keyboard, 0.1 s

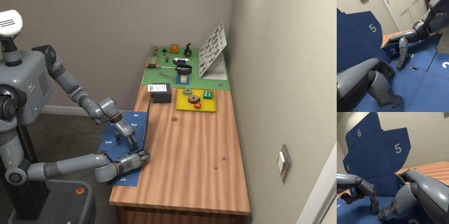R -122 1069 1057, 19 49 85, 95 -31 -4, 78, tips 25 1 124, 28 96 125, 6 95 125, -13 40 68. L -189 1074 1124, 0 100 -5, -88 2 48, 61, tips 16 -9 124, 27 -87 125, 6 -85 125, -13 -40 67. Base. Camera 1893, 2 61 80, 100 -3 0

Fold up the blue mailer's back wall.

R> z2 thumb -1 -1 0 L> x15 thumb 0 2 0
